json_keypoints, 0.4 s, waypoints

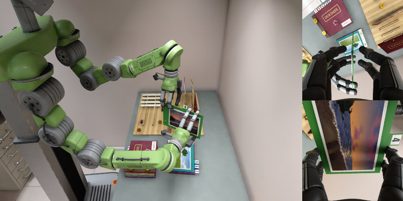R 646 -118 240, 61 79 -4, 5 1 100, 126, tips 18 -77 144, 18 75 145, -18 75 145, -18 -77 144. L 556 -53 315, -3 -4 -100, 61 79 -5, 27, tips 18 21 146, 18 -21 147, -18 -21 146, -18 21 147. Base. Camera 465 -847 904, 0 82 -57, 100 -5 -7
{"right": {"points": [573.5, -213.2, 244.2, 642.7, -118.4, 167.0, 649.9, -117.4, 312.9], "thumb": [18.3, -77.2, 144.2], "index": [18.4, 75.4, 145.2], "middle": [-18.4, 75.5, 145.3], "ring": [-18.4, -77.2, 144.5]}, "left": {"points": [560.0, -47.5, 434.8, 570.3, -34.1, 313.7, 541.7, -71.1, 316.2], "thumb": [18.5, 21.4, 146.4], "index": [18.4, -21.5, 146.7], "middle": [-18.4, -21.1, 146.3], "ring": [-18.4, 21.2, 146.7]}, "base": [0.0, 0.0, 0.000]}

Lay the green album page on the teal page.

{"right": {"points": [562.6, -212.5, 226.7, 628.7, -126.0, 139.6, 651.6, -119.2, 279.7], "thumb": [18.3, -65.3, 148.3], "index": [18.4, 55.4, 151.2], "middle": [-18.4, 54.5, 151.2], "ring": [-18.4, -53.1, 151.3]}, "left": {"points": [562.5, -41.3, 434.7, 573.0, -27.7, 313.6, 544.2, -65.1, 316.2], "thumb": [18.5, 21.4, 147.0], "index": [18.4, -21.8, 146.8], "middle": [-18.4, -20.6, 145.6], "ring": [-18.4, 21.0, 146.9]}}
